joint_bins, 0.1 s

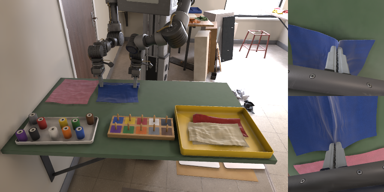R joints 5 -7 -9 93 -10 -94 -95, 450 -121 51, 7 11 -99, 90 41 11, 2. L joints 58 10 -108 98 -68 -41 110, 363 70 51, 12 -2 -99, 90 41 10, 2. Torso joints 944. Base. Camera 1276 562 664, -75 -35 -55, -43 90 1

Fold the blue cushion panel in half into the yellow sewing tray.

124 125 132 139 127 128 124 1 136 122 120 136 122 128 147 0 128 128 128 128
